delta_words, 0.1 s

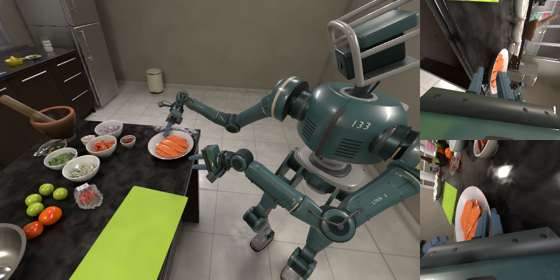R -207 565 779, -35 59 -73, -35 64 69, 6. L -50 528 548, -78 47 42, -32 -87 38, 28. Camera 595, 1 61 79, 100 -2 0

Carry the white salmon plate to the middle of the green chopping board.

R down 3 near 2 tipaway 2 close 6 L right 0
